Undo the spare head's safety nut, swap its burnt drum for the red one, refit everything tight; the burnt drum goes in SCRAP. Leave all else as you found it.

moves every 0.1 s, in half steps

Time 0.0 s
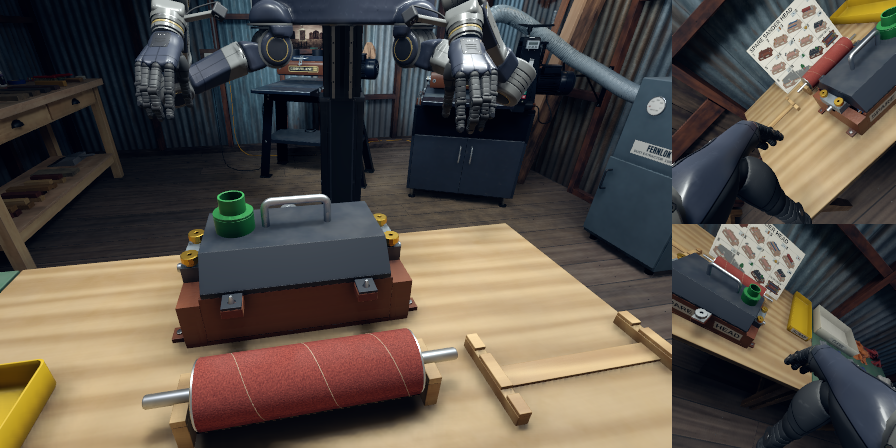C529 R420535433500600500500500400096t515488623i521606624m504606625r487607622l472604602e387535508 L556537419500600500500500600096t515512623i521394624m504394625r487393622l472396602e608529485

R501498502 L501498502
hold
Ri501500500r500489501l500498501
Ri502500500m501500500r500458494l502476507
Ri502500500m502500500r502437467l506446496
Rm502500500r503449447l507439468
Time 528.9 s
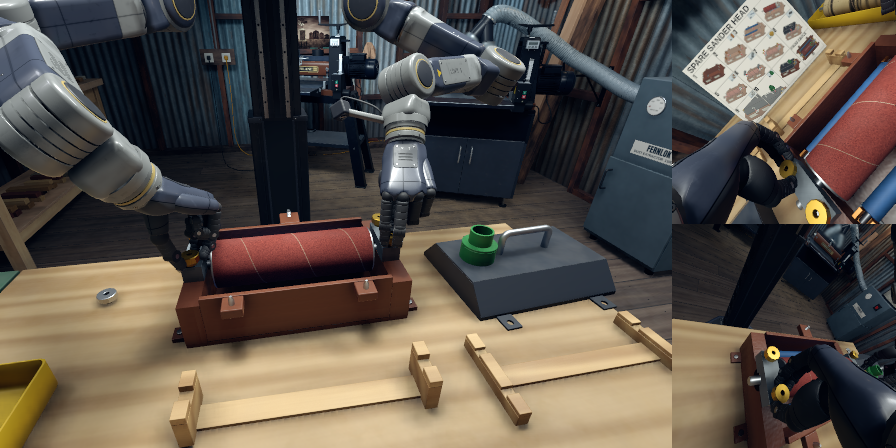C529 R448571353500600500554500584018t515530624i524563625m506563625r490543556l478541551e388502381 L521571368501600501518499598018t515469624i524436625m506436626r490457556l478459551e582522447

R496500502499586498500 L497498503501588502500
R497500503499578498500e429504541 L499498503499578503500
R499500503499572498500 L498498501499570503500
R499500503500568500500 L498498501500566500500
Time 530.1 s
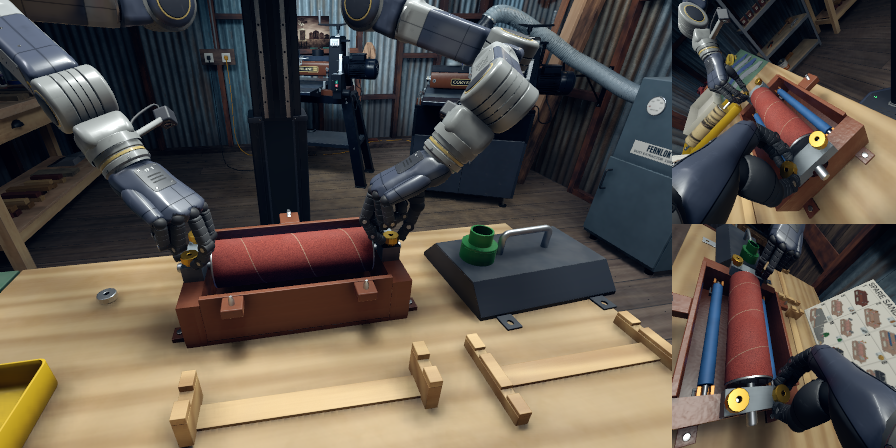C529 R448571354500600500590500456018t511530624i524562625m506564626r490543556l478541551e361489398 L522570367499600500600501493018t519470624i524437625m506437625r490457556l478459551e579512433

R497500503500544500500t507518495m500490496e516456486 L498498501499546498500t495483495e475486454
R500500504500546500500e495524502 L498498501501546497500
R500500504500552500500 L499498503501550497500
R497500503500556500500e491584515 L497498503500554500500t494483494m500506497
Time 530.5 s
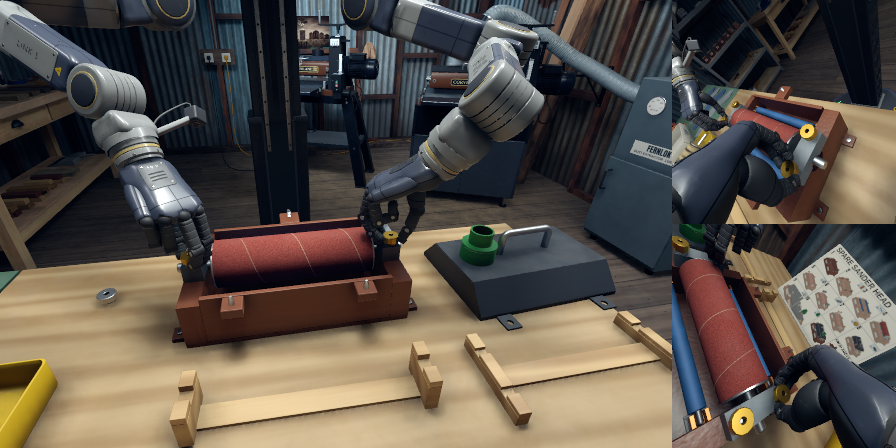C529 R448571354500600500569500427018t508531624i525562625m507565626r490543556l478541551e361490398 L521570367500600500591500458017t519469625i524436625m506439625r490457556l478459551e573509423

R497500503500558500500t512517495 L500498504500556500500
R496498502500556500500t509516495e513566501 L500498504500554500500
R496498502501550502500 L500498504500546500500t492483494m500504498
R498500501501540502500 L500498504499536498500
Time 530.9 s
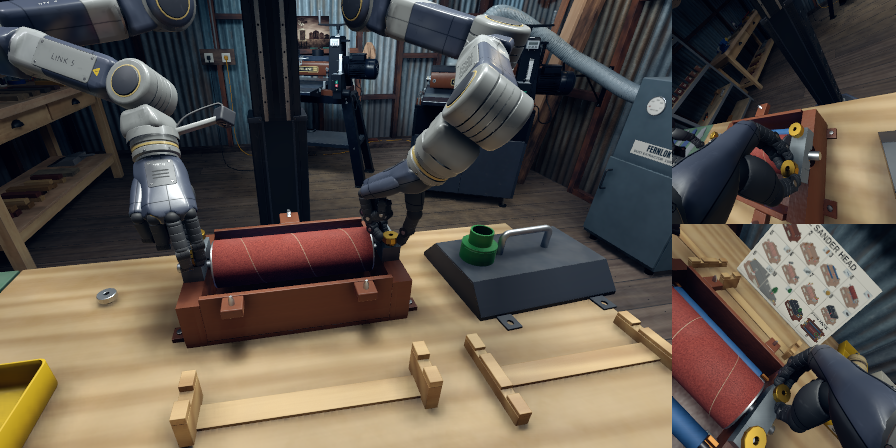C529 R448571354500600500537500407017t509531623i524561625m507565626r490543556l478541551e362504399 L521570367500600500570500428017t520469624i524436625m505439624r490457556l478459551e565508415

R496500502500528500500 L500498504499528498500
R496498502500518500500t503509498i499496499m499494498e513506490 L500498504500518500500t494491497i499505499m501503499
R496500502501510502500t501501500i500499500m500499500 L496500502t500499500i500499500m500502499
Rt501499500i500502500m500501500 Lt501502500i500497500m500500499e495492494
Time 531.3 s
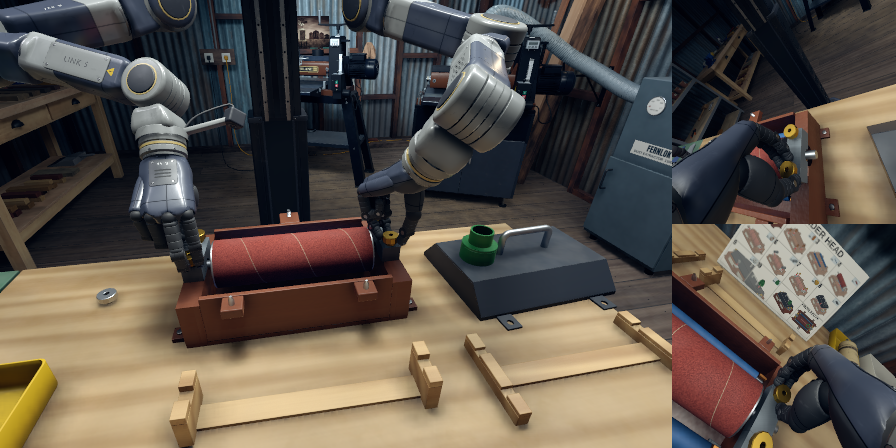C529 R448571354500600500527500404018t507531623i525562625m507566626r490543556l478541551e364507398 L522570367500600500562500421019t521470624i524436625m505437625r490457556l478459551e563507413

Rt502497500i500503500m500502500 Lt500503500i500496500m500499500
Rt501496500i500504500m500503500 Lt499504500i500495500m500497500
Ri500503500m500503500 Li500497500
Rt500497500 Lt499502500i500499500
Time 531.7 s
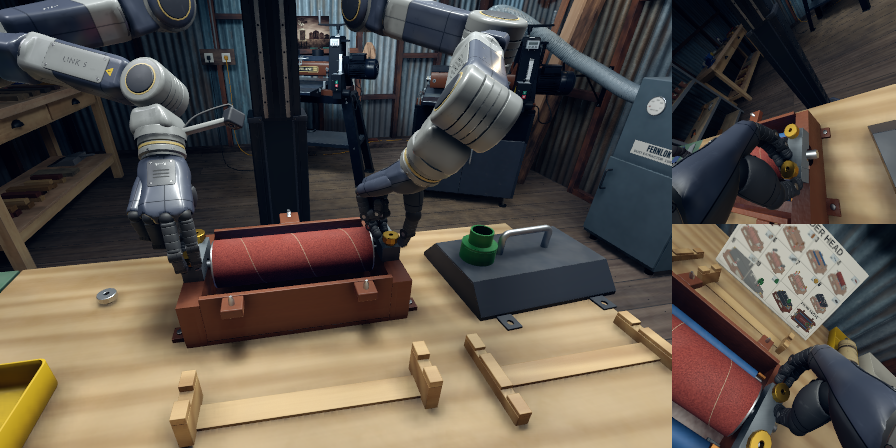C529 R447571354500600500526500404025t509527623i525566625m507569626r490543556l478541551e364507398 L521570367500600500562500421026t521474624i524431625m505434625r490457556l478459551e563506412

Rt500497500 Lt497501500m500498500r500502504l500501502
R501500502500486500500 L501498502500488500500t496501500r500501503l501502505
R502500504500458500500 L501498502500460500500t496500500m501498501r500503504
R499500503500438500500 L501498502500438500500r500502503l500501504
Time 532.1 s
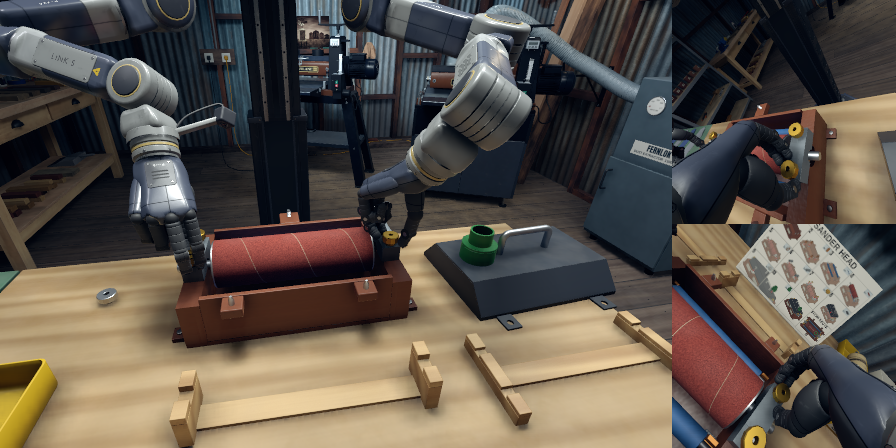C529 R448571354499600501546501411028t509525623i525567625m507570626r490543556l478541551e362504399 L521570367500600500576500435028t517475624i524432625m506432625r490459560l479461556e565507415

R497500503500432500500e485424500 L502498504500432500500t498500500r500502503l500500503e546512549
R497500503500432500500t506499501i499498500m499496499r500498505l500499504 L500498504498434501500t498498500i500501500m500502500r500500506l500500504
R498500501499440498500t506503501i499495500m499492499r500497510l501498509 L501498502498440501500t499495500i500504500m500505500
R499498498499448498500i499499500 L501500502500448500500i500504500m500505500
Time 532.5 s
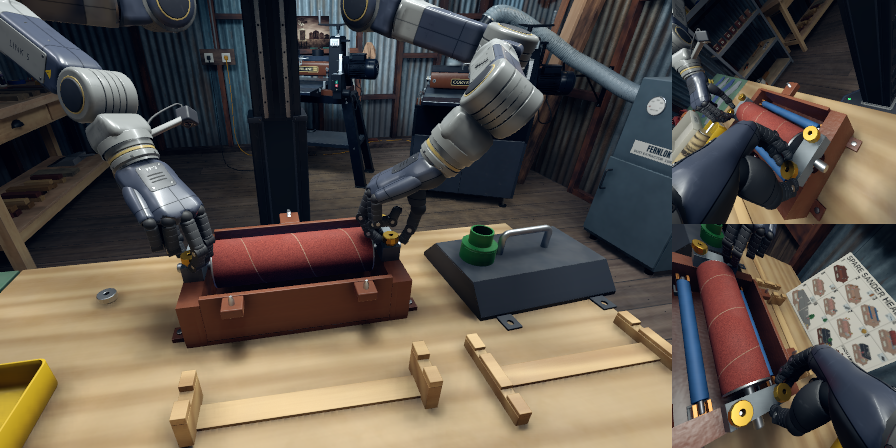C529 R447571354499600500581501442024t515526624i524565626m506566626r490540563l479539557e361487398 L522570367500600500597500478023t515472625i524434625m506435625r490460566l478461560e575511426

R499496498497454499500t501504500m500500499 L500498504500454500500t500495500i500504500m500505500
R499496503499468498500t500504500 L500498504500468500500t500499500i499500500m500501500e516502526
Lt502492498i499503499m500504498r500500499l500500499
R499500503500496500500t500499500i500499500m500499500 Lt503486495i499505498m500507496r500500497l501500497
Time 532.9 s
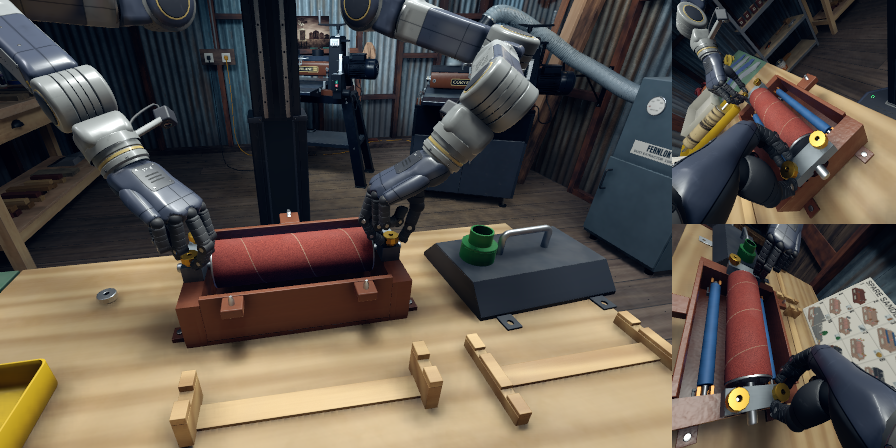C529 R447571354500600500591500458022t515530624i524566626m506567625r490540566l479539560e361488398 L522570367500600500600500496020t514471625i523436625m506436626r490460566l478461560e579511432

Rt501505499i499496499m500496499r500500499l500500499 Lt503487496m500506497
R501500502500512500500t501511497i499493498m500493498r500500497l500500497e501502497 L499498503500512500500t503487497i500505499m499507498r500500497l501499497
R500498504500530500500e505488496 L497498503500530500500t503486497i499506499m499507498r500500497l501500497
R500498504500542500500t501511497i499494499r500500497l501500497e502498499 L497498503500542500500e484496479
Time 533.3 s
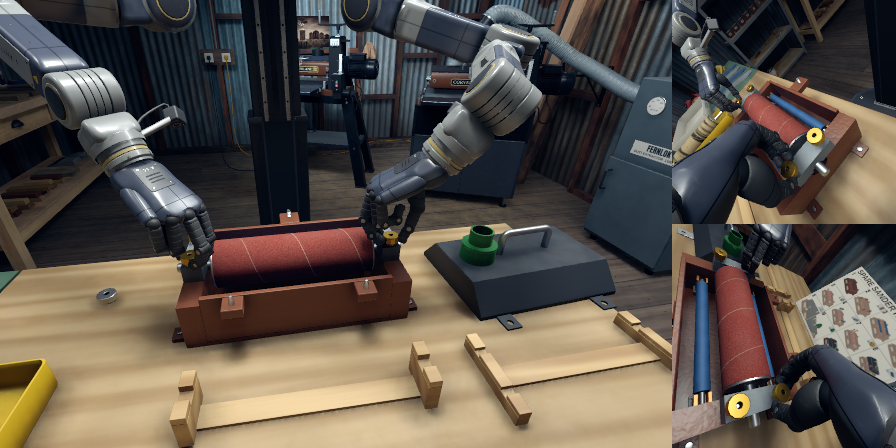C529 R447571354500600500584500446019t513531624i524564625m506565625r490540563l479539557e361487398 L522570367500600500598500482019t515470625i523436625m506438625r491460562l479460556e577511429

R500500504500548500500m500495498r500500497l501501498 L499498503500548500500t502484495i499507498m500507497r500500497l500500498
R500498504500552500500t505513497m500494498l501501498e493558510 L499498503500552500500t501482494i499508498m500507497r500500497l500500498e464484450
R499498503500554500500t509514496i499493498m499492497r500500497l500500498 L499498503500554500500l500500498
R498498501500554500500t508515495i499492497l500500498 L498498505500552500500r499499497l500499498
